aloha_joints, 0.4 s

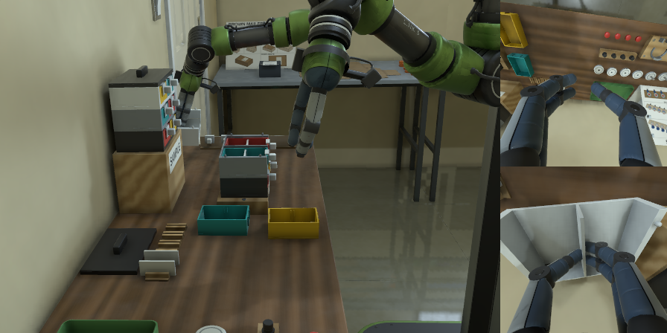R joints 2 33 50 -36 -63 -82, 734 -283 137, 31 12 -94, -16 98 7, 0, tips 0 -8 144, 12 6 146, -12 6 146. L joints 26 -6 130 -30 -93 -120, 412 423 295, 25 0 -97, -2 100 -1, 21, tips 0 20 145, 12 -19 147, -12 -19 147. Torso joints 746. Base. Camera 440 1188 542, 6 -94 -35, -100 -6 -3
[0.449, -0.098, 2.267, -0.522, -1.628, -2.087, 0.17, 0.000, 0.020, 0.145, 0.012, -0.019, 0.147, -0.012, -0.019, 0.147, 0.035, 0.576, 0.868, -0.634, -1.095, -1.435, 0.00, 0.000, -0.008, 0.144, 0.012, 0.006, 0.146, -0.012, 0.006, 0.146, 0.746, 0.000, 0.000, 0.000]

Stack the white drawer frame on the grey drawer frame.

[0.450, -0.098, 2.270, -0.522, -1.629, -2.088, 0.17, 0.000, 0.020, 0.145, 0.012, -0.018, 0.146, -0.012, -0.019, 0.147, 0.036, 0.464, 1.212, -0.579, -1.296, -1.563, 0.00, 0.000, 0.019, 0.126, 0.012, -0.019, 0.131, -0.012, -0.016, 0.133, 0.746, 0.000, 0.000, 0.000]
